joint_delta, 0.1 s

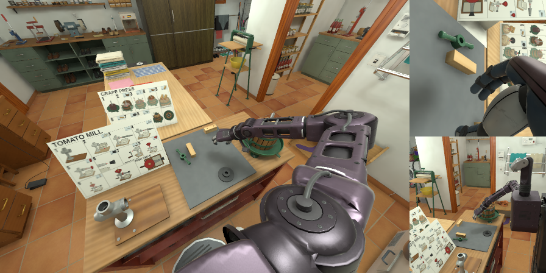R joints 63 85 -94 105 80 -18 -36, 444 -367 994, 30 -24 -92, 63 77 0, 41, tips 13 12 105, 20 66 105, 5 67 105, -8 33 55, -18 33 50. Torso joints 812. Base. Camera 116 -48 1532, 56 -37 -74, -55 -83 0

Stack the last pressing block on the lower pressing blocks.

R543393453410716483238501t500500500i500500500m500500500r500500500l500500500 B500500500
